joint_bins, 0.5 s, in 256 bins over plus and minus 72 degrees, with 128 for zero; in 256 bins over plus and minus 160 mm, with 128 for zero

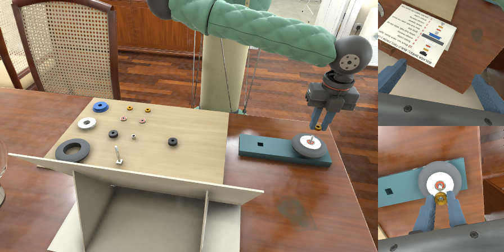R joints 83 4 -94 73 -97 84 -105, 833 206 124, 0 0 -100, 10 99 0, 20. L joints 94 31 -69 83 88 -86 53, 934 77 512, 30 -33 -90, 5 94 -33, 110. Torso joints 681. Camera 1414 -126 578, -77 -4 -64, -7 100 1

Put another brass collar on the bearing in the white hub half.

125 127 126 126 126 125 127 33 128 128 128 128 128 128 128 255 128
